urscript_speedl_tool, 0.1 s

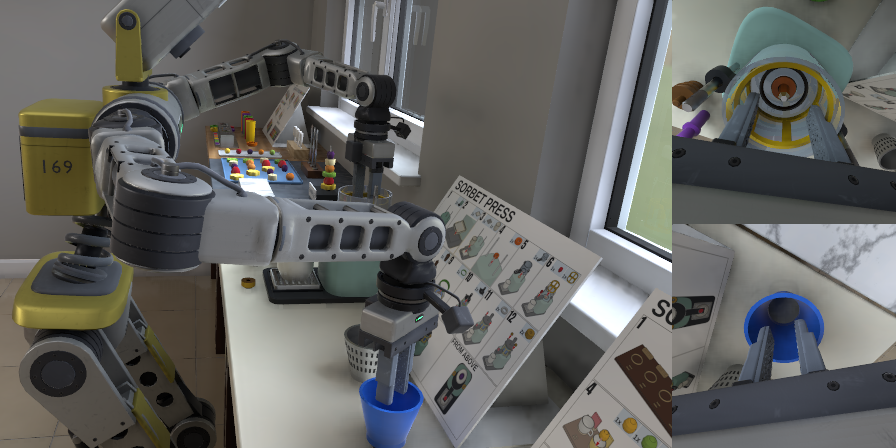R 104 422 669, -1 100 0, -61 0 -79, 24. L 81 307 1159, -1 100 1, 42 1 -91, 52. Base. Camera 497, 2 30 95, 100 -8 0

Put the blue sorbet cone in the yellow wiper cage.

speedl(in_tool([0.001, 0.001, 0.015, 0.00, 0.00, 0.00]), a=5) # right
rq_move(199) # right
speedl(in_tool([0.000, 0.000, 0.000, 0.00, 0.00, 0.00]), a=5) # left
rq_move(135) # left
set_base([0.000, 0.000, 0.00])
